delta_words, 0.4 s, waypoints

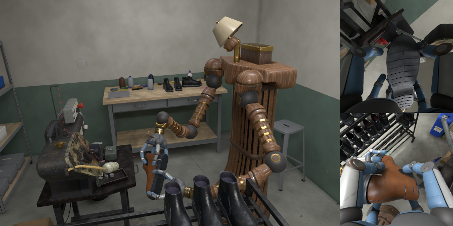R -140 831 1358, -25 79 -57, -27 51 82, 74, tips 0 -54 177, 41 -3 176, -4 39 176, -47 2 176. L -113 920 1272, -89 2 45, -45 4 -89, 122, tips 0 80 179, 61 0 179, 0 -61 179, -84 0 179. Base. Camera 1823, -1 36 93, 100 4 0

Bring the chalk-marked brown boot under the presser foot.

R up 1 tipaway 0 close 15t500523492i468524482m523470483r528477486 L right 0 close 7t500500500i492500500m500508500r500500500 B500500500
